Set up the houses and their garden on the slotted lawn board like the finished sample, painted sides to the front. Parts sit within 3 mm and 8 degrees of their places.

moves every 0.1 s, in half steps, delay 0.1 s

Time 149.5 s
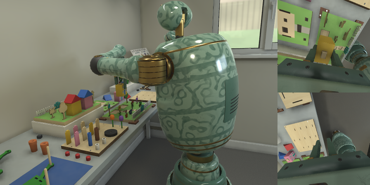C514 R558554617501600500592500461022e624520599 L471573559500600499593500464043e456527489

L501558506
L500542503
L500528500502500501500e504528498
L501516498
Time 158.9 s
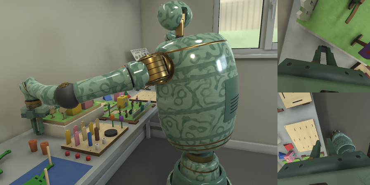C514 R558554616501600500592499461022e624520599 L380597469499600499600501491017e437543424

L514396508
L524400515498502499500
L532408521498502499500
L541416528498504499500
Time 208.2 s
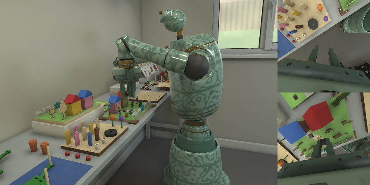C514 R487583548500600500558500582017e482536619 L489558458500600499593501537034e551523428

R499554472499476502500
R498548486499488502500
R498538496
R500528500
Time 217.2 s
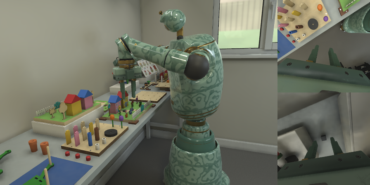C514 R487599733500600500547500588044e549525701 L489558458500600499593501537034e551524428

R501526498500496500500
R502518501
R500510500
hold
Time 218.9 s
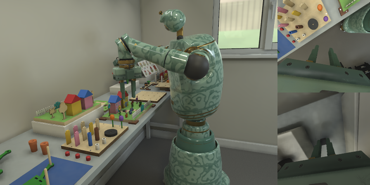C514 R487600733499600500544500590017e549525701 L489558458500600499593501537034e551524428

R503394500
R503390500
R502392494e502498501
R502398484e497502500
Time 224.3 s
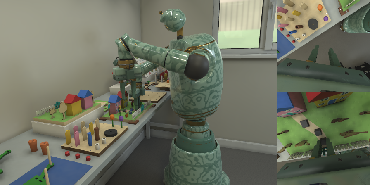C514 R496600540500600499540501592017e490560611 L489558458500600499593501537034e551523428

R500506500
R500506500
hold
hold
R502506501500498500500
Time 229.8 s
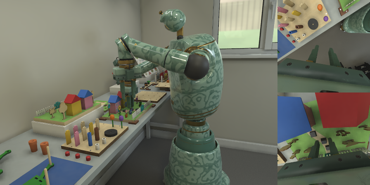C514 R486597542500600500539500592030e489557612 L489558458500600499593501537034e551523428

hold
R503502500498502499500
R503504500
R500506500500500500500
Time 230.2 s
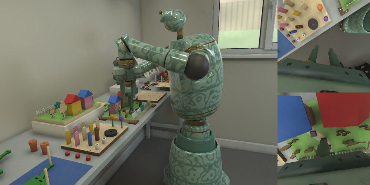C514 R487597541500600499540501592000e489558612 L489558458500600499593501537034e551523428

R500506500
R502504501
R502498501
hold
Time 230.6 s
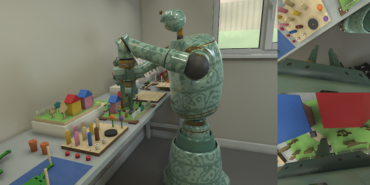C514 R486598541500600499540501592000e489558612 L489558458500600499593501537034e551523428

hold
hold
R500500500
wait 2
R503500500
R506502499
hold
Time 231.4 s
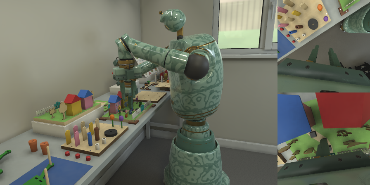C514 R486598541500600499540500592000e489558612 L489558458500600499593501537034e551523428

R503502500
R504502498
R504502498
R503502500
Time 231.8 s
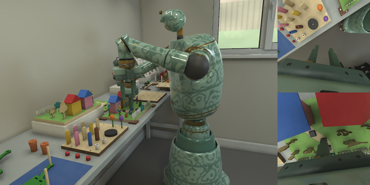C514 R487599541500600499540500592000e489559612 L489558458500600499593501537034e551523428

R502502501
R502502501
hold
hold
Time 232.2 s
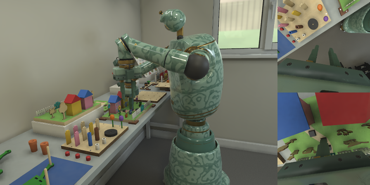C514 R488599541500600499540501592000e490559612 L489558458500600499593501537034e551523428

R500500500500500500531
hold
hold
R502500501
R502494501
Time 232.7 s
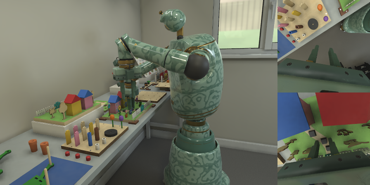C514 R487600541500600499540500592031e490559612 L489558458500600499593501537034e551523428

R502480501
R499462504500496500500
R499440512500488500500
R497428520500476500500
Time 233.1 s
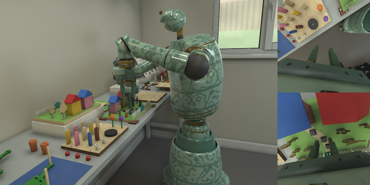C514 R487596541500600499539501592031e488556612 L489558458500600499593501537034e551523428

R496426532500462500500
R492434544500450500500
R489446552503440500500
R488456556503434500500e490466550
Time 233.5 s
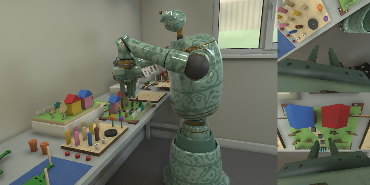C514 R486581548500600499514501599031e484545618 L489558458500600499593501537034e551523428

R489466559503430500500e494468558
R489472562500430500500e497472560
R488478563500428500500e502478561
R486484562503428500500e505480561
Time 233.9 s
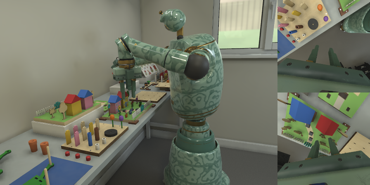C514 R484574558500600499470501595031e482539629 L489558458500600499593501537034e552523428

R487488560503428500500e509484559
R490496557501432498500e511492556
R492506551500440500500e514508548
R493516540502454501500e514520535
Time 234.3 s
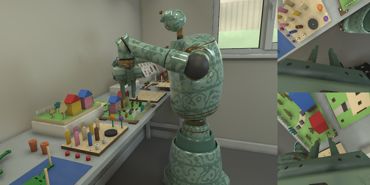C514 R480571573500600499422501563031e484536642 L489558458500600499593501537034e552523428

R495524526502468501500e510518523
R496526515501482498500e508514516
R498522506
R500516503500498500500
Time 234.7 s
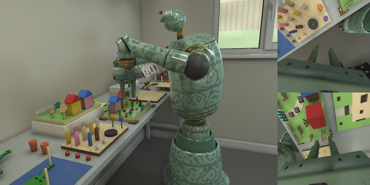C514 R479575579500600500409500540031e486540648 L489558458500600499593501537034e552523428

R502510501
R500504500
hold
hold
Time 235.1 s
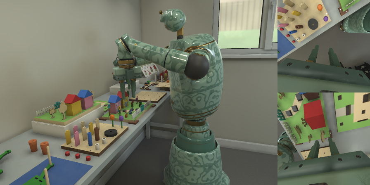C514 R479578579500600500408500540031e487542649 L489558458500600499593501537034e552523428

R502508501
R502516501
R499522502
R500522500
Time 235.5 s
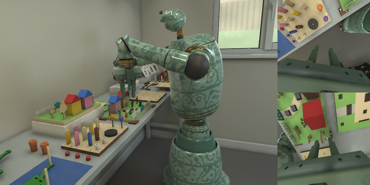C514 R479580579500600500408500540031e488543649 L489558458500600499593501537034e552523428

R502518501
R500512500
R500508500
hold
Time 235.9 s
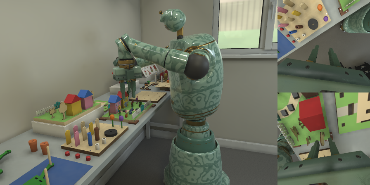C514 R479584579500600500408501540031e489547649 L489558458500600499593501537034e552523428

hold
hold
R502500501500502500469
hold
R503500500500500500500
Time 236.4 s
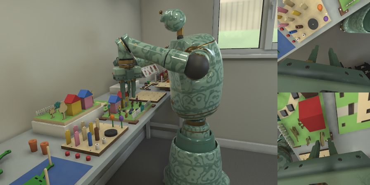C514 R479584579500600500409501540010e489547649 L489558458500600499593501537034e552523428

hold
hold
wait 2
R500500500500500500520
hold
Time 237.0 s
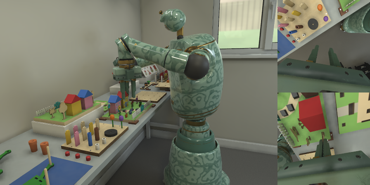C514 R479584579500600500408500540002e489547649 L489558458500600499593501537034e552523428

hold
hold
hold
hold
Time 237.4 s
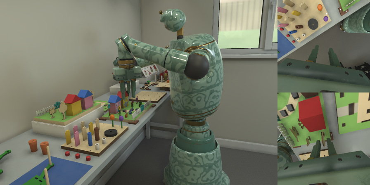C514 R479584579500600500408500540022e489547649 L489558458500600499593501537034e552523428

hold
hold
hold
hold
R500498500500500500478
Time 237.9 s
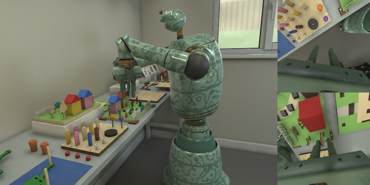C514 R479584579500600500408500540022e489547649 L489558458500600499593501537034e552523428

hold
hold
hold
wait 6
R502500501500500500520
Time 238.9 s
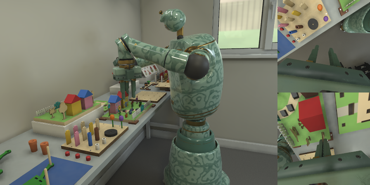C514 R479584579501600500408501540002e489547648 L489558458500600499593501537034e552523428

hold
hold
R500498500
hold
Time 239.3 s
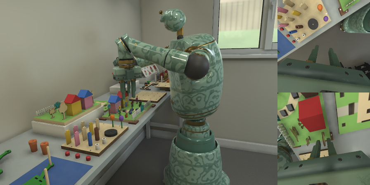C514 R479584579501600500408501540022e489547649 L489558458500600499593501537034e552523428

hold
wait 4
R502488501
R502474501
R504456495500498500500
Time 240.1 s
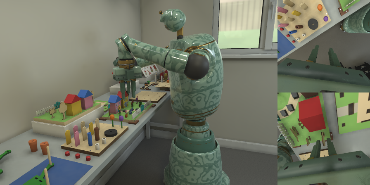C514 R479584579501600500408501540022e488546649 L489558458500600499593501537034e552523428

R508446486500496500500
R515446466500492500500
R523452450500486500500
R530458433500482500500
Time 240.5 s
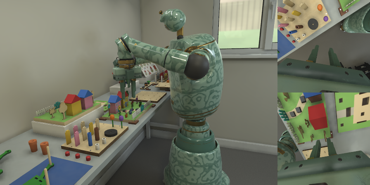C514 R480573576500600500407500537022e485537645 L489558458500600499593501537034e552523428

R536460422500480500500e481468421
R539458417500478500500e485470414
R539458417500478500500
R538460419500478500500
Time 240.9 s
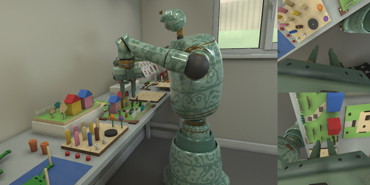C514 R487564560500600500403500523022e481529629 L489558458500600499593501537034e551523428

R538460419498478499500
R538460419497476500500
R538464419497478500500e517460420
R536470422500480500500
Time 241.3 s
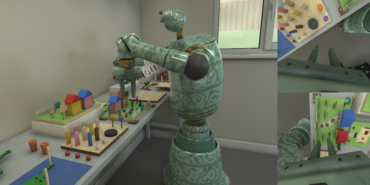C514 R495556543501600500400501506022e482522610 L489558458500600499593501537034e551524428

R531476431500482500500
R524490451497486500500
R516500469497490500500
R508504486
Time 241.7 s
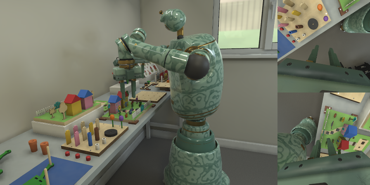C514 R502551528501600500400501493022e487516596 L489558458500600499593501537034e551523428

hold
hold
hold
hold
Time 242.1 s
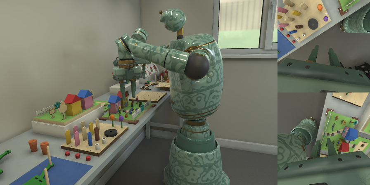C514 R503552526501600500400501491022e488517594 L489558458500600499593501537034e552523428

hold
hold
hold
hold
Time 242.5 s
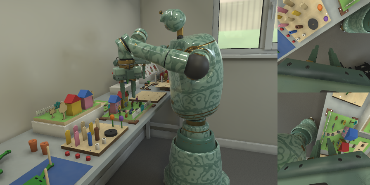C514 R503552526501600499400501491022e487517594 L489558458500600499593501537034e552523428

hold
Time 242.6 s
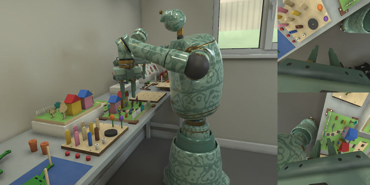C514 R503552526501600499400501491022e487517594 L489558458500600499593501537034e552523428

hold
hold
hold
R500498500
done
